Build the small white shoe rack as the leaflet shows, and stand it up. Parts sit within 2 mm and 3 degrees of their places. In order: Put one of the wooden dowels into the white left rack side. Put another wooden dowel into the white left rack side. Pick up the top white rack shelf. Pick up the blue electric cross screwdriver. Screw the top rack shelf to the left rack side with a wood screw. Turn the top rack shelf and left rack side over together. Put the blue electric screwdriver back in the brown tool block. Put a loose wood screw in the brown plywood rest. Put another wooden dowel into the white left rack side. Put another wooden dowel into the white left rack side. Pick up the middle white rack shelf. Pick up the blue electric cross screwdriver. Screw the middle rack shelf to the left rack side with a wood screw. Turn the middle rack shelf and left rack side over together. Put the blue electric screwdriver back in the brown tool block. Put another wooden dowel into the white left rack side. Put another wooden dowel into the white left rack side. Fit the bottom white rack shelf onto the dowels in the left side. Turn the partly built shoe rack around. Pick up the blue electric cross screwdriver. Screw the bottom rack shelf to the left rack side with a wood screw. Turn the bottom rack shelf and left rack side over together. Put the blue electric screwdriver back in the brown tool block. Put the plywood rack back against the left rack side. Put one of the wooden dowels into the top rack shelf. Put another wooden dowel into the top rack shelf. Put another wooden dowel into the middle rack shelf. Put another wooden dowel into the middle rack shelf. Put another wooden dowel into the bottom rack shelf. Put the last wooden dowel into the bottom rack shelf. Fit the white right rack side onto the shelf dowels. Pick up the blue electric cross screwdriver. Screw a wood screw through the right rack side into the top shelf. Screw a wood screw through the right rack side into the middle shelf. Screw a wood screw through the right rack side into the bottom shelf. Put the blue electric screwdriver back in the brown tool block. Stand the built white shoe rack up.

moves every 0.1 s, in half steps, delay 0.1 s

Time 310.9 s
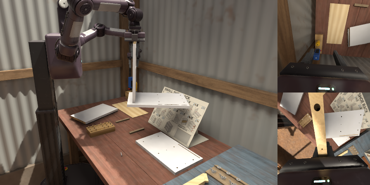C518 R493546548498600502600502499016e432480502 L488595717500600500418500443066e414514703

R498488502505500489500
hold
L494498499
L496498501
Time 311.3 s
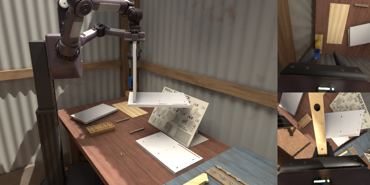C518 R493546548500600503600500499016e431480501 L487595717500600500418500443066e414514703

hold
hold
hold
hold
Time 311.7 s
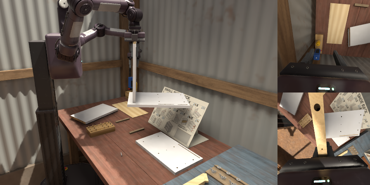C518 R493546548500600502600501499016e431480502 L488595718500600500418500443066e415514703

L494498499 B501498497
B502492486
R500490498 B505482472
R503492490503502492500 B507473457
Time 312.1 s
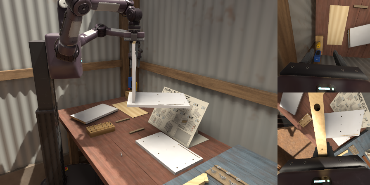C518 R492546542500600503600500496016e430481495 L494596711500600499416500447066e421514698

B508465445
R503494481 B509460436
B510456431
B510455429
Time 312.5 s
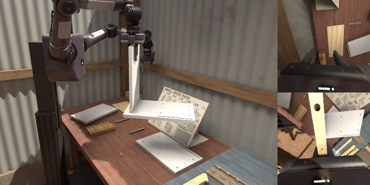C518 R490547501500600502597500476016e418481470 L524595667500600500407500464066e448514670

B510456430
R495486507503498492500 B509459434
B508463441
B507469451
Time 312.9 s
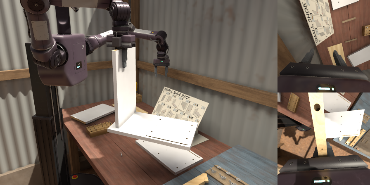C518 R479546466501600503591500459016e406480450 L542595623500600500402500481066e467514644

R499488506501500492500 B505478464
R500486512 B503487478
hold
hold
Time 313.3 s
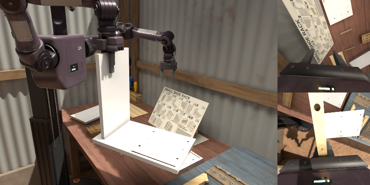C518 R470547447500600502587501450016e395480438 L548595598500600501400500490066e477514622

hold
hold
hold
hold
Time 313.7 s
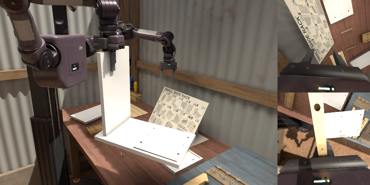C518 R471546450501600503587501451016e395481437 L549595601500600500401500490066e477514623

hold
hold
R499486506499500490500
hold
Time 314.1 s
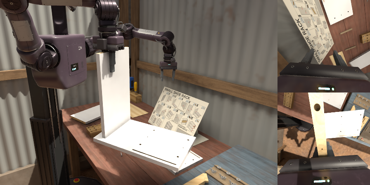C518 R471546449501600503587501451016e394481437 L549595599500600500400500490066e477514622

R496490503499500492500 L489504493500500500460
L469524468500500500460
L450542444500500498460
L436556430500500498460
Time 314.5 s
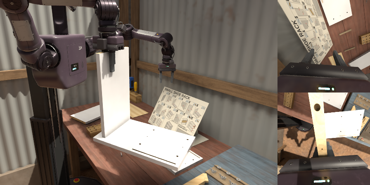C518 R471547449500600503587501451016e394481437 L545599595500600500400500490057e477515624

L429562423500498500468
L426564419
L426564419498498500500
L426566419498498500500
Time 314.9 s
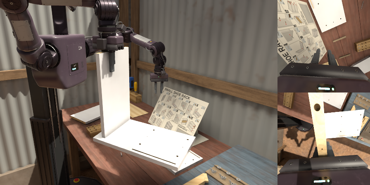C518 R471546449501600503587501451016e394481437 L530613577500600500401500489019e477520626

L426566419e523528464
L426564419500498500500e526528454
L426564419e527530446
L428564419498498500500e526536440
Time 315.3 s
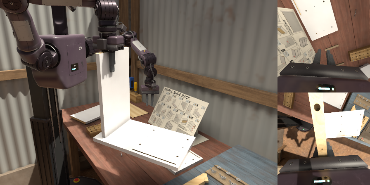C518 R471547449501600503587501451016e395481437 L514628559500600500401500487018e482526620

L428564419498498500500e523540436
L428564419e522542424
L426566419500498498500e519548421
L426564419
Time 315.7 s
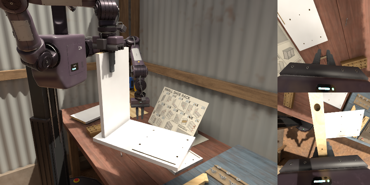C518 R471546449501600503587501450016e395480437 L499643541500600500401500486018e487534606

L427566423500498500500
L431562423498498500500
L436558428498498500500
L443550437
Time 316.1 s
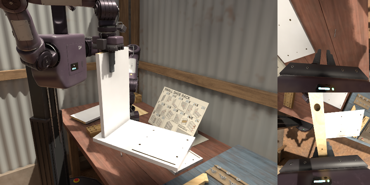C518 R471547448501600503587501450016e395480437 L482659521500600500401500484018e487549583

L453542450
L465534464500498498500
L477528479
L487528492
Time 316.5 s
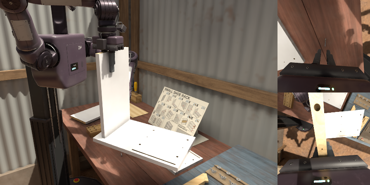C518 R471547448501600503587501451016e395480437 L474667512500600501401500483018e483556572

L496530501498500500500
L498528502
L499520504
L498510502
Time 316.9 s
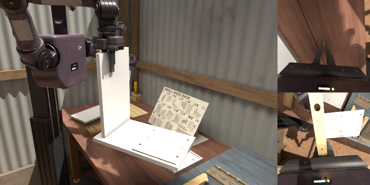C518 R471547449501600503587501451016e395480437 L474674511500600500401500483018e482560571

hold
hold
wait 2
L499498504
L501498504
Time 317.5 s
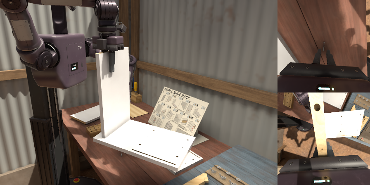C518 R471547448501600503587501451016e395480437 L474674511500600500401500483018e482560571

hold
hold
hold
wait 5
L498508502500496500500
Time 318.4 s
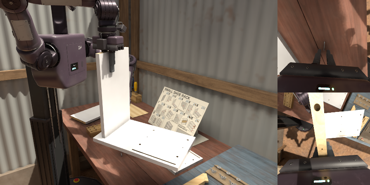C518 R471547448501600503587501451016e395480437 L475674511500600500401500483018e482560571

L498520502500492500500
L496524503500492500500
L496522503
L498518502
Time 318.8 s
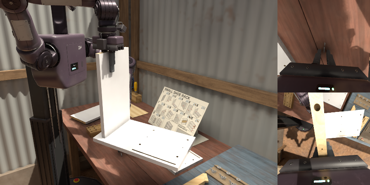C518 R471547448501600503587501451016e395480437 L475678511500600500402500478018e481563570

L498514502
hold
hold
L499498504498500500482
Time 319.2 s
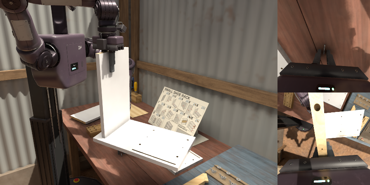C518 R471547448501600503587501451016e395480437 L474681511500600500402500478018e480565569

hold
L498498502
hold
hold
